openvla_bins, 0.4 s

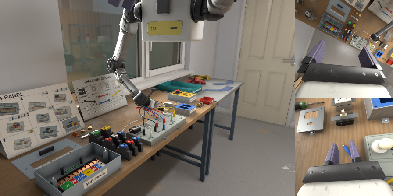R 38 64 1400, 46 35 82, 83 15 -53, 32. L -93 -333 710, -42 81 41, 32 -28 90, 94. Base. Camera 1336, 0 -96 -29

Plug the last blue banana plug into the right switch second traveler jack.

132 144 133 128 119 125 73 128 128 128 128 128 128 255 128 128 128
